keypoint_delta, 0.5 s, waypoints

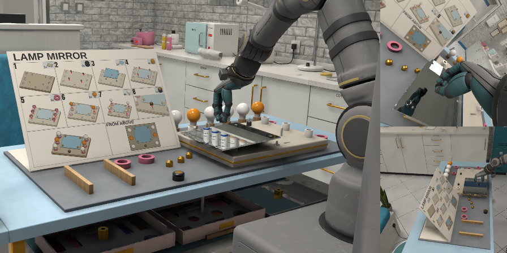R 94 267 1187, 0 100 -1, -45 1 90, 8, tips 13 29 104, 20 49 106, 5 50 105. Base. Camera 1234, 1 24 97, 100 -4 0

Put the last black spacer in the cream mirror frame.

R663509641489501506511501496t502510497i499494498m500495498 B500500500
